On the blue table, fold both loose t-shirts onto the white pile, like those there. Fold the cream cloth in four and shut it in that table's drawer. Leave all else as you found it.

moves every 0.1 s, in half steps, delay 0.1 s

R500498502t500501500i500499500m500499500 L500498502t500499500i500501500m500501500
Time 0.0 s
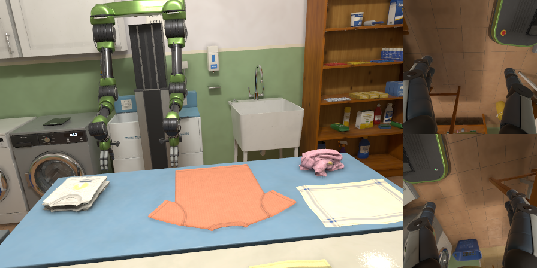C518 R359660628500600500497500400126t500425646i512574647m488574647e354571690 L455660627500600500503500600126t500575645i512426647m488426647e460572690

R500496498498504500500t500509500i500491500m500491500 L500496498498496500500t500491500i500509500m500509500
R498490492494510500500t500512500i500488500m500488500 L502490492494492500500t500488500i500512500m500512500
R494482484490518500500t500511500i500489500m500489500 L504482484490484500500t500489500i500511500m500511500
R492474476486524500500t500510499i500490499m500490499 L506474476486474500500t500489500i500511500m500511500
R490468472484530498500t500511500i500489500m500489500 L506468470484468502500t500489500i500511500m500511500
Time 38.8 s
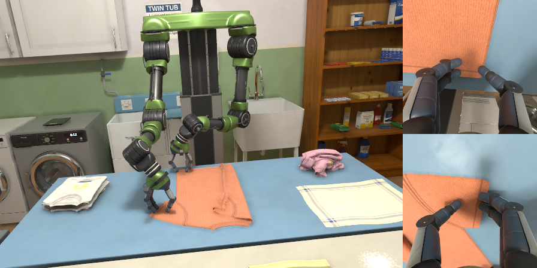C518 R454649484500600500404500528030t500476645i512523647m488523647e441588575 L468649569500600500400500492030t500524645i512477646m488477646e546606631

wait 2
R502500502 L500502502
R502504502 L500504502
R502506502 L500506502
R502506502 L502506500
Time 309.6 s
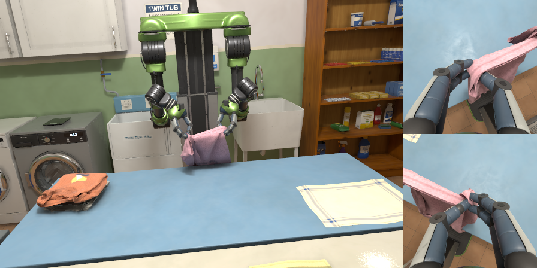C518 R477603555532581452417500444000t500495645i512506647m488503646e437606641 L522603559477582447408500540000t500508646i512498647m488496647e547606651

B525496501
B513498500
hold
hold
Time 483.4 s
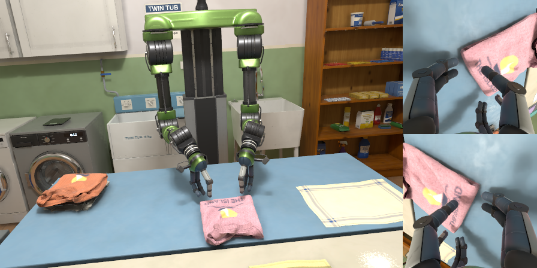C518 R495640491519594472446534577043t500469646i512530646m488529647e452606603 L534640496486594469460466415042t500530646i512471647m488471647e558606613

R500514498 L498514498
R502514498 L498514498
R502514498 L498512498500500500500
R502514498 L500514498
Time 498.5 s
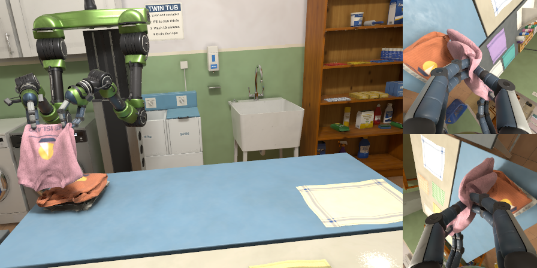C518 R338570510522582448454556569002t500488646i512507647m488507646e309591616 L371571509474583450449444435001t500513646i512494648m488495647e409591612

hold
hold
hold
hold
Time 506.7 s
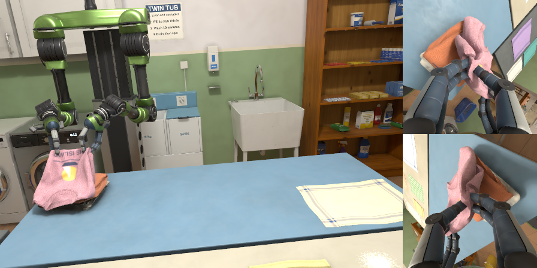C518 R342606532523585453449551569002t500488646i512507647m488507646e303595651 L375605531474585455444449435001t500513646i512494648m488494647e418595648

R499536530502498502500 L499540528
R499536528502498502500 L499540528502502498500
R499538528504498502500 L501540528502502498500
R501538526 L501540528504502498500
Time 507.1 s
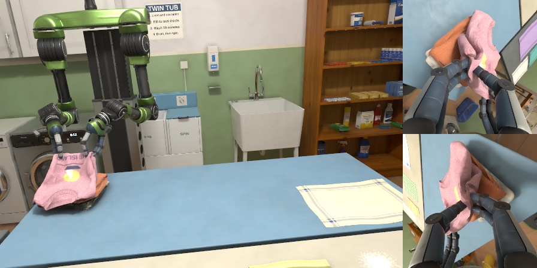C518 R342612537523586455448550569002t500488646i512507647m488507646e302594656 L375612536475586457444450434001t500512646i512494648m488494647e419594653

R501538524504500502500 L501540524
R501540524 L501542524504502498500
R501542522502498502500 L501544522
R500544520 L500544520
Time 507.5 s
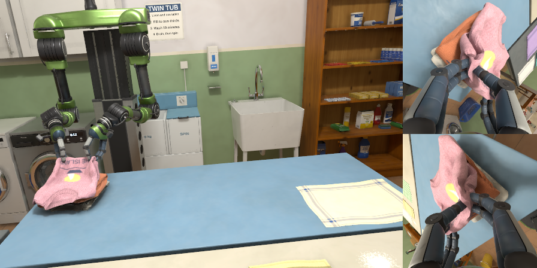C518 R342618540522587457447548570002t500488646i512507647m488507646e301594660 L375618539475588458443452434001t500512646i512494648m488494647e420593657

R500544520 L500546520
R500542518500500500500 L500544518
R500538516 L500538514
R500534512 L500534512
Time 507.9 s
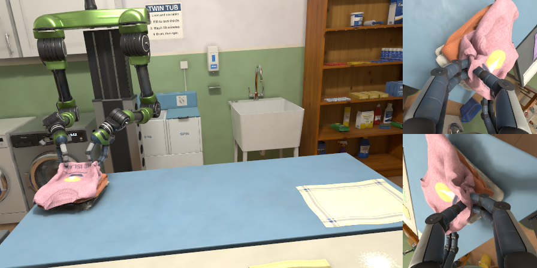C518 R342625543522588457447548570002t500488646i512507647m488507646e300593663 L375626542475588459442453434001t500512646i512494648m488494647e421593660

R500526508 L500524508
R500518506 L500518508
R500512504 L500510504
hold
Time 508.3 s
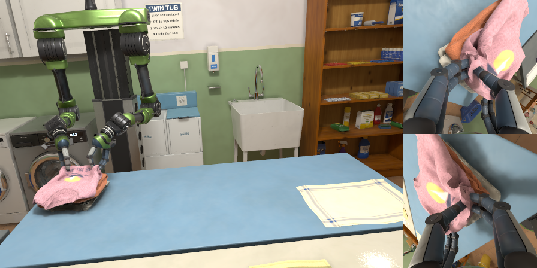C518 R342630544522588457447548570002t500488646i512507647m488507646e300593664 L375630543475588459442453434001t500512646i512494648m488494647e421592661

R500502502 L500502502
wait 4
R500500500
hold
hold
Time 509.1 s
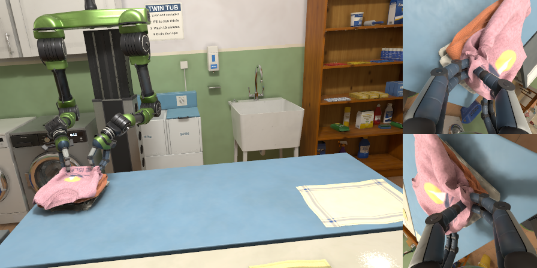C518 R342630544522588457447548570002t500488646i512507647m488507646e300593664 L375630543475588459442453434001t500512646i512494648m488494647e421592661

hold
R500498504t500528484i500478488m500481490 L502500504t500472484m500522488
R498498506502500502500t500518490i500487493m500490495 L504500506502500500500t500482490i500514492m500512493
R498500508t500499497i500506498m500507499 L506500508t500501497i500494497m500493498
R496500510504500502500t500484500i500519500m500519501 L506500510504500498500t500515500i500482499m500480500
R496500510t500481501i500521500m500521501 L506500510t500518501i500478499m500478500
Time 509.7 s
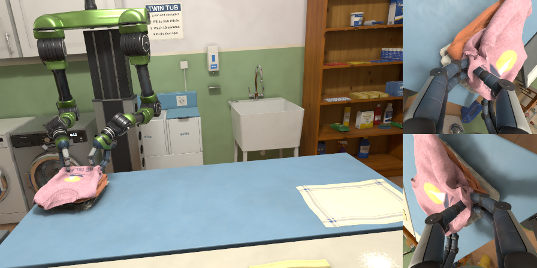C518 R342630545521588458447547570005t500488644i512510646m488510645e299593664 L376630544475588460442453433005t500513644i512491646m488491646e421592662

R496500510504500502500t500481501i500520500m500518501 L506500510504500498500t500519501i500480500m500480500
R496500510t500492500i500509500m500508500 L506500508t500508501i500490500m500491500
R496500510504500502500t500499500i500502500m500502500 L506500510502500498500t500501500i500497500m500498500
R496500510m500499500 L506500510502500498500
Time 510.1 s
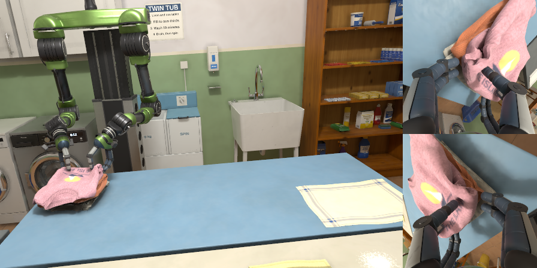C518 R342631546521589460446545571043t500469645i512530646m488529646e299593665 L377631545476589461442455432044t500531645i512471646m488471646e421592663

R496500510504500502500 L506500510504500498500
hold
L502500504
hold
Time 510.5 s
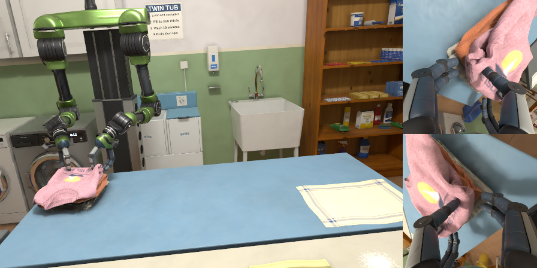C518 R341631548520590461446543572041t500471646i512528647m488528646e299592665 L378631547477590463441457432041t500529645i512471646m488472646e421592663

hold
R498494508500498500500 L504496506
R494490514502498502500 L508490512502502498500
R486482520506496504500 L514482520504504496500
R483474524508494504500 L519474522508506494500
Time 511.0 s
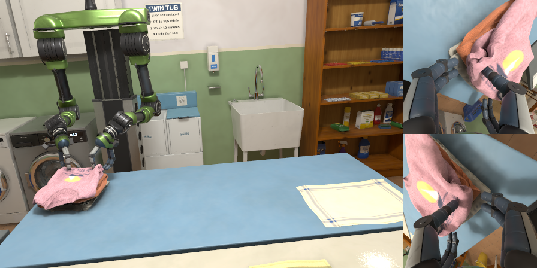C518 R340630549520591463445542572040t500471646i512528647m488528646e299592666 L379630548478591464440458432041t500529645i512471646m488472646e421591664

R476466519508492504500 L522468517508508494500
R474462513508490506500 L526462509508510494500
R472460505508488506500 L528460501508510494500
R470460501508488506500 L530460497508512494500
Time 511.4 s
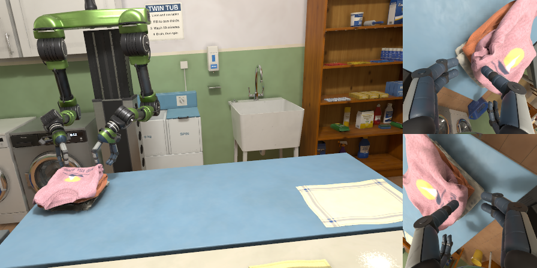C518 R336623552519593468439536571040t500471646i512528647m488528646e301592666 L383623550479593470435464433041t500529645i512471646m488472646e419592663

R470460499506488504500 L530460495506512496500
R470460497506488504500 L530460495506512496500
R472460495506488504500 L530458493506512496500
R472460493506490504500 L528460493506510496500
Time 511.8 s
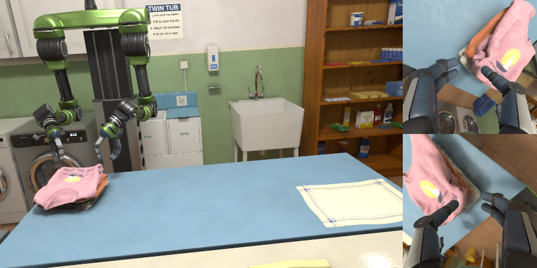C518 R332618551519594472435533568040t500471646i512528647m488528646e304593662 L388618549479594473431467436041t500529645i512471646m488472646e416593658

R476466493506490504500 L526464491506508496500
R480470492504492504500 L522470491504508496500
R484476494 L516476494504506496500
R488482496502496502500 L512484496
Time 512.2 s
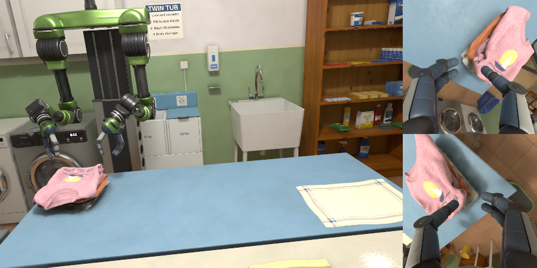C518 R328613550518595475431530566040t500471646i512528647m488528646e305594656 L391613547480595477427470439041t500529645i512471646m488472646e415594653

hold
L504494502
hold
hold
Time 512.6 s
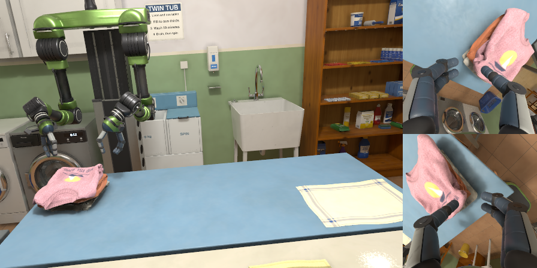C518 R327612549518595476430530565040t500471646i512528647m488528646e305595655 L392612547481596478426471439041t500529645i512471646m488472646e415594651

hold
hold
R496500492500496498500t500505500i500495500m500495500 L504500492500504502500t500495500i500504500m500505500
R490500480500492496500 L508500480500508504500
R481502464502488494500t500505500i500495500 L513504464500514508500i500504500
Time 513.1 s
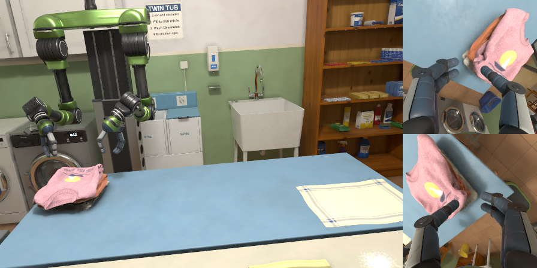C518 R327612548519595477429530564034t500474646i512525647m488525646e305595653 L393612546480595478426470440035t500526645i512474646m488475646e415595649

R477506451502482490500t500505500i500495500m500495500 L517506450500518510500t500495500i500504500m500505500
R475508443502480488500t500505500i500495500m500496500 L521508441502522512500t500495500i500504500m500505500
R472510439500478488500t500505500i500495500m500496500 L520510437502524512500i500504500
R474514439500476488500t500505500i500495500m500496500 L518512438502524512500t500495500i500504500m500505500
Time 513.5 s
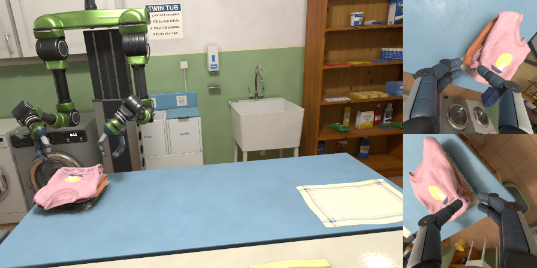C518 R323613539527594480425534557024t500480646i512520647m488521646e305595642 L395613537472594482421466448025t500521645i512478646m488480646e415595637

R476516439500476488500t500505500i500495500m500496500 L514516438500524512500t500495500i500504500m500505500
R480518438500476488500t500505500i500495500m500496500 L512518438500524514500i500504500
R482520438500476486500t500505500i500495500m500496500 L510520438500526514500t500495500i500504500m500505500
R484522438500474486500t500505500i500495500m500496500 L506522438500526514500t500495500i500504500m500505500
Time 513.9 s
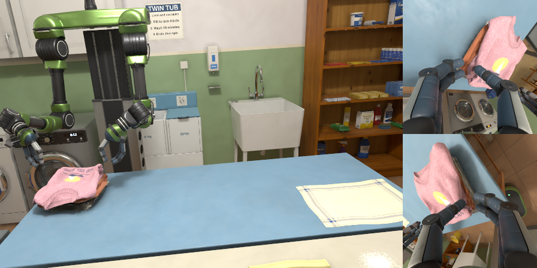C518 R320616529536592484420539546013t500485646i512514647m488516646e302594628 L397616527463592487418461459015t500516645i512483646m488485646e418594624

R488524438500474486500t500505500i500495500m500496500 L504524438498526514500i500504500
R493526440494474484500t500505500i500495500m500496500 L501528440494526516500t500495500i500504500m500505500
R495530442490474482500t500505500i500495500m500496500 L499530442490526518500t500495500i500504500m500505500
R497534446486476480500t500505500i500495500m500495500 L495534446486526520500t500495500i500504500m500505500
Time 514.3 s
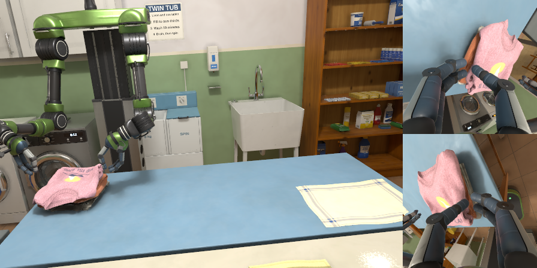C518 R319621519546588489418547533002t500491646i512509647m488512646e298591615 L397621517453588492416453472005t500510645i512487646m488490647e421591611

R501538448484476480500i500495500m500495500 L493538448485524520500t500495500i500504500m500505500
R505542452484476480500m500495500 L489542450485524520500i500504500m500504500
R507544454486478480500m500495500 L487544454486522520500i500504500m500503500
R507540460488480482500t500504498i500497498m500498499 L487540460488520518500i500504500
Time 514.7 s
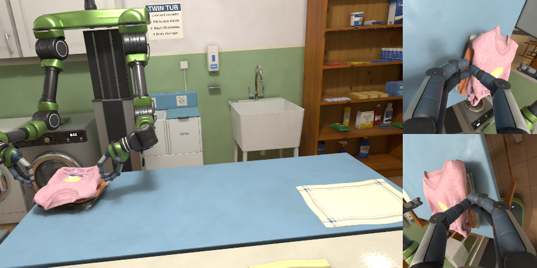C518 R319627511557582488421558518000t500494646i512505647m488507647e295587604 L395628508443581492419442488000t500506645i512491646m488495647e424587600

R507534468488484486500t500511495i500491496m500493497 L489534468490516514500i500504500
R507526478490488490500t500518490i500486493m500488494 L489524478490512510500t500496498i500502499m500503498
R506518486492492494500t500514492i500488494m500490495 L492516486492508508500t500488494i500507496m500510495
R504510494496496496500t500506497i500494498m500496498 L494510494t500480489i500514493m500517492
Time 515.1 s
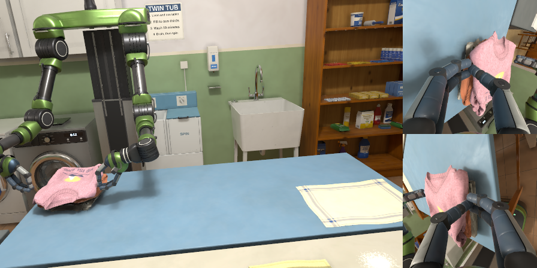C518 R321633506563577489424564509000t500498644i512503646m488504645e293582596 L394633504436577493423436497000t500504645i512495646m488496646e425582591

R502504498498498498500t500500501i500499500m500501501 Lt500486492i500510495m500512494
Rt500499500m500502500 Lt500494497i500504499m500507498
Ri500499499m500501500 Lt500501501i500498501m500501500
L500498502t500501500i500498501
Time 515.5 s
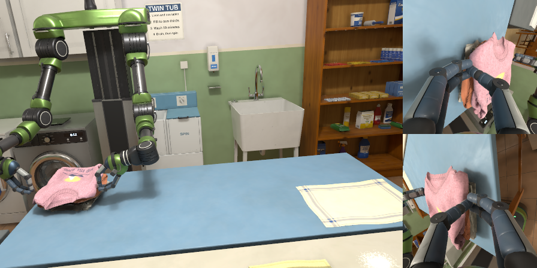C518 R321633506564576489424565507000t500496644i512504646m488506646e293581595 L393633503435576493424435498000t500503645i512495646m488496646e425582590

Li500498500m500501499
hold
Rm500499500 Li500500499
R500502500 L500502500i500501500
R500506498500500498500 L500508498500500502500
R502510496 L500512496
R502512494500500496500 L498512496500502504500
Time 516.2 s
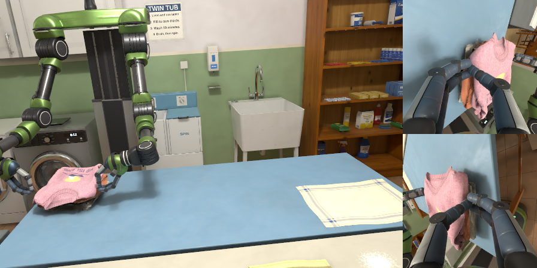C518 R321634505564576489424565507000t500496644i512504646m488505646e292580594 L393634503435576493424435498000t500504644i512494646m488496646e426581589

R504512496 L498512496
R504512496500498496500 L496512496500500504500
R506510498498498496500 L494510498500500504500
R510508498498498494500 L492508498500500506500
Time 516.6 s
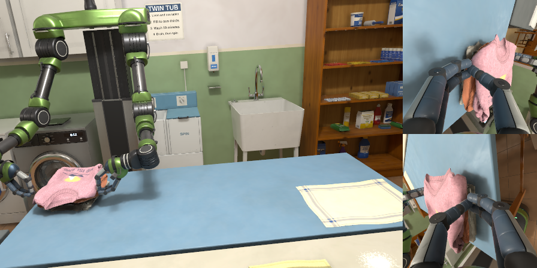C518 R321636504566575489426567507000t500496644i512504646m488505646e292579591 L393636502433574493426433498000t500504644i512494646m488496646e426579586

R512506500500500494500 L490506500500500506500
R514504500500500494500 L488504502
R514502502500500494500 L488502504500500504500t500494497i500504498m500505498
R514500504 L486500504500500504500t500484492i500512495m500513494
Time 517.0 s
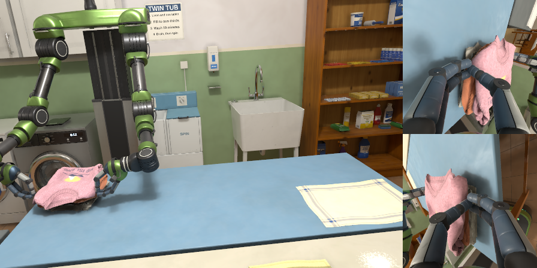C518 R323637503568572489428569507000t500496644i512504646m488505646e292577589 L391637501431572494428431498000t500504644i512494646m488496646e426578585

R514498506500500496500 L486498504500500504500t500476485i500518490m500520489
R516498506500500496500t500503499i500497499m500499499 L484498504500500504500i500517491
R516498506t500513494i500490496m500491496 L484498504500500504500
R516498506500500496500t500521487i500482491m500484492 L484498506500500504500
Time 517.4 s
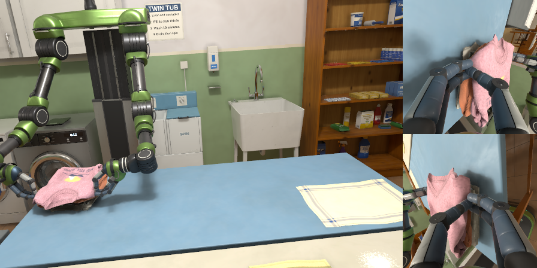C518 R326638504570571489430571506000t500496644i512504646m488505646e293578589 L389638502430571494429429498000t500499642i512497645m488498645e425578585

R514496504t500524485i500480489m500482490 L486496506500500504500t500481488
R514494504t500522486m500483491 L486494506
R512492506 L486494506
R512492506 L486492508
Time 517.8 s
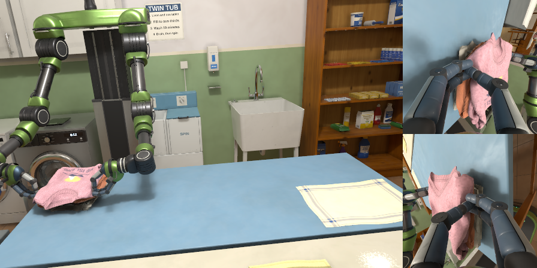C518 R328637504571570489431572506000t500501642i512501645m488503645e293578590 L386637502428569494430428498000t500499642i512497645m488499645e425579586

R514490508 L486490508
R514490508 L486488508
R514490508 L488488506
R512490506 L488490508
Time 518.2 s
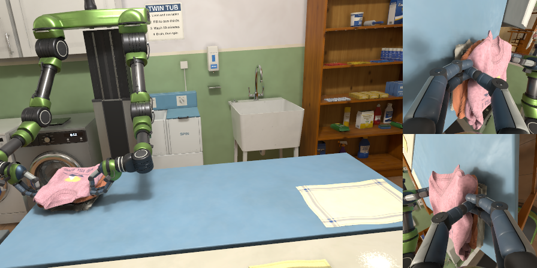C518 R330636505571570489431572506000t500501642i512501645m488503645e295580592 L384636503428569494430428498000t500499642i512497645m488499645e423580588

R512488506 L488490508
R512488508 L488490508
R512490508 L488488506
R512490508 L488490506
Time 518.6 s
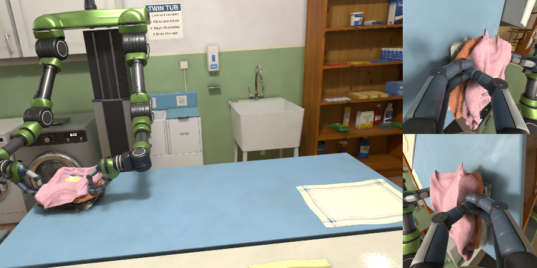C518 R332635505571570489431572506000t500502642i512501645m488503645e296581594 L383635504428569494431428498000t500499642i512497645m488499645e423582590

R512490508 L486490508
R512490508 L486492508
R512492508 L488492508
R512492506 L488492506
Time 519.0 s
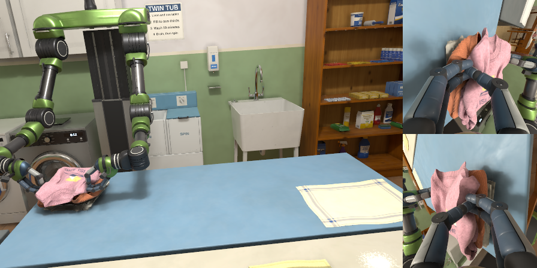C518 R334633506571570489431572506000t500502642i512501645m488503645e297582596 L380633505428569494431428498000t500499642i512497645m488499645e422583591

R512492506 L490492506
hold
L496496504
hold
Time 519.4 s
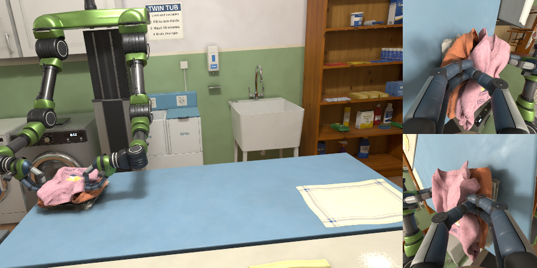C518 R336632507571570489431572506000t500502642i512501645m488503645e297583596 L379633505428569494431428498000t500499642i512497645m488499645e421583592

hold
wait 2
R492498504 L508498504
R482498504 L516498504
R468498505498500498500 L530496501
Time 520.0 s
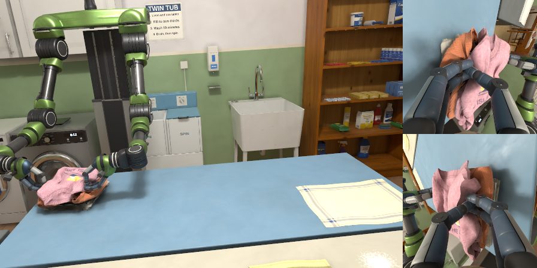C518 R335632507571570489431572506000t500502642i512501645m488503645e297583597 L379633505428569494431428498000t500499642i512497645m488499645e421583592

R458496503 L540496501
R452494503 L548494501
R448492505500500500500 L550492503
R450486507504504508500 L550484503502496492500
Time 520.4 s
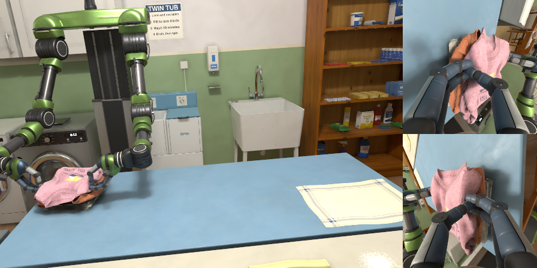C518 R328632507572569488431572506000t500502642i512501645m488503645e294582596 L387632505428569494431428498000t500499642i512497645m488499645e424583591

R454480511506508516500 L548478507504492486500
R462470513508512520500 L542470511508488480500
R466462517509514522500 L536464515507486478500
R472458519511512522500t500517489i500484491m500485492 L530456517507488478500
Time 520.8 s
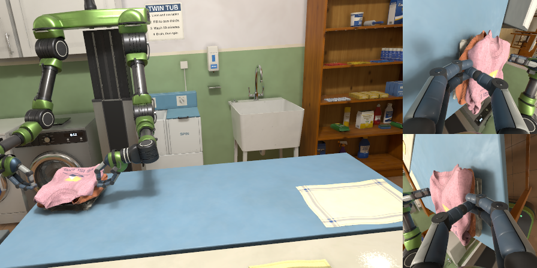C518 R322629508566575488426567511000t500502642i512501645m488503645e294585601 L393629506434575493426433493000t500499642i512497645m488499645e425585596

R478456519508512520500 L524454517507488478500
R484458516508510518500t500515490i500485492m500487493 L518458516508490482500
R488464514506508514500t500510494i500490495m500492496 L514464514506492486500t500484490i500514493m500516492
R492472512504506510500t500504497i500495497m500496498 L510472510504494490500t500490494i500509496m500511495
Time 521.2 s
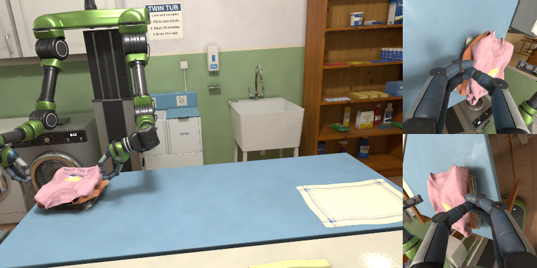C518 R318623511556582488420557519000t500501642i512501645m488503645e295587605 L397623508444582492419443486000t500499642i512497645m488499645e424587600

R496478510504504508500t500498500i500499500m500501500 L506478510504496492500t500495497i500504498m500506497
Rt500496501i500502501m500503501 Lt500502500i500499500m500501499
Lt500504501i500496501m500499500
hold
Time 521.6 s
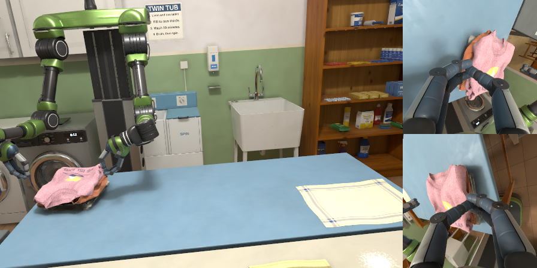C518 R317620512552584489419553522000t500498643i512503646m488505645e295587606 L399619509447585492417447483000t500502643i512495645m488497646e424588601

Lm500499501
Rt500498500i500501500 Lm500499500
hold
R498496504498500500500i500502500 Lt500502500m500499500
R498494506494496504500t500492501i500508501m500506501 L502494504498500498500t500507501i500496501m500494501
R494488508488492508500t500482503i500518502m500515502 L504492508498500494500t500517502i500489501m500484502
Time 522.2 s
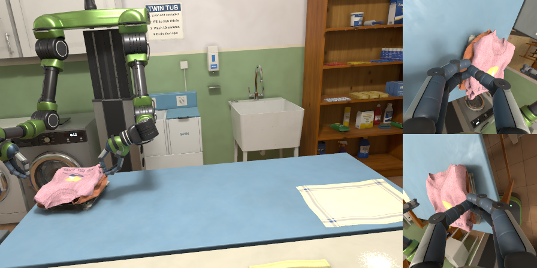C518 R317619512552585488418553522000t500497642i512503646m488506646e295587606 L399619509447585492417447483000t500504643i512493646m488497646e424588601

R492482512480486514500t500476502i500519501m500519501 L506486512498498492500t500522502i500485501m500479502
R490476514474480519500t500481501i500519500m500516500 L508482516498498488500i500487500m500483500
R488474518471478523500i500512500 L510480518498498486500t500509500
R488472518469476523500t500496500i500506500m500504500 L510480520498498486500m500496499
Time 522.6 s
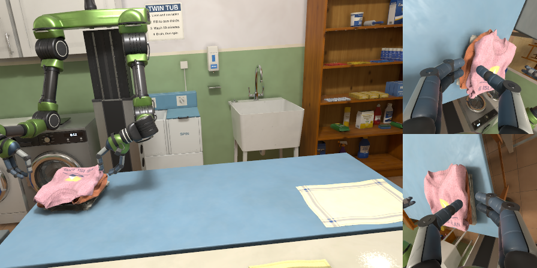C518 R315617514546587483413548510033t500474645i512523647m488524647e296588608 L400617511452587491415451483029t500524645i512479647m488478647e423588603

R488474518469476523500 L510480520496500486500m500499500
R488474516469474523500t500501500 L508480520496500486500t500499500
R488476516469474525500 L508480518496500486500m500501500
R488478516469474525500 L508482518498498486500
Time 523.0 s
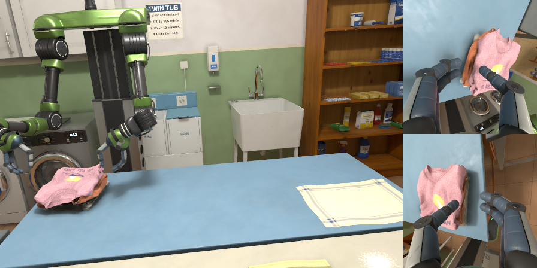C518 R313613516538589473407537490037t500472645i512527647m488526647e297590611 L402614514459590489411457483032t500525645i512477646m488475647e422590606

R488482514469476525500t500501501i500499500 L508486518498498486500
R490484514469476525500m500499500 L508486520498498486500m500501500
R490486512469476525500 L508488518498498486500
R492490510471474527500 L508490518498498486500
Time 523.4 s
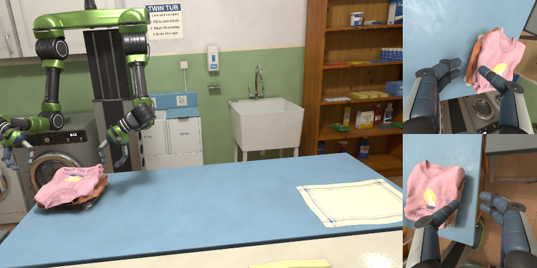C518 R311610517530587462406520472036t500473646i512526647m488526647e298591615 L403612516466593487408464483031t500525645i512477646m488476647e421590608

R494492508475474529500 L508492518498498488500
R494492508477474533500 L508494518496496490500
R494492508479476533500 L508494518496496490500
R494494508479476535500 L508494518496496490500
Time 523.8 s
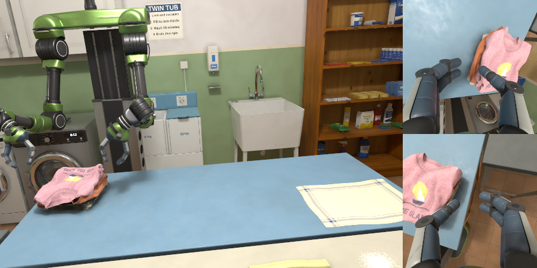C518 R310609518522585453409500458035t500473646i512526647m488525647e299591617 L405611519472595485406470482031t500525645i512477646m488477647e421591611

R494494508479476535500 L506494518498496490500
R494496508479476535500 L506494518498496492500
R494494506479476535500 L506494518498496492500
R494496506479476537500 L506496518498496492500
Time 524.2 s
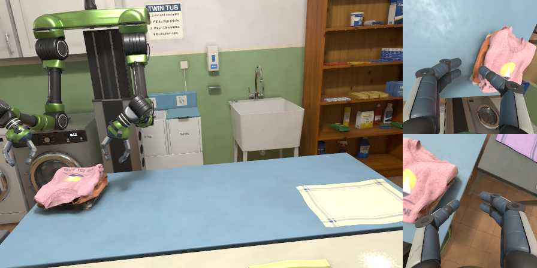C518 R309608519513583445418478447035t500473646i512526647m488525647e301592619 L406611521478596483405474480031t500525645i512477646m488477647e420592614

R494496506479476537500 L506496518498496490500
R494496506479476537500 L506496516496496490500
R494496506481476534500 L506494516496496490500
R494496506481476534500 L506496518496496492500
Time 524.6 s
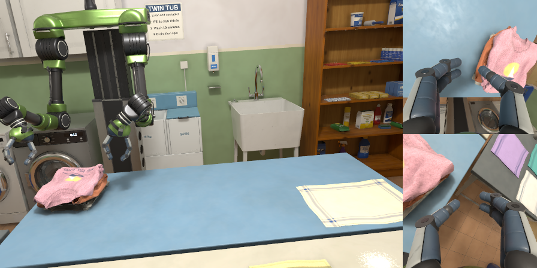C518 R308608519505577437432456441035t500473646i512526647m488525647e303593623 L407610523483597481405479478031t500525645i512477646m488477647e419593617

R494498506481476534500 L506496518498496492500
R496498506479476535500 L506496516498496492500
R496498506479476535500 L506496516498496490500
R496498506479476537500 L504496516498496490500
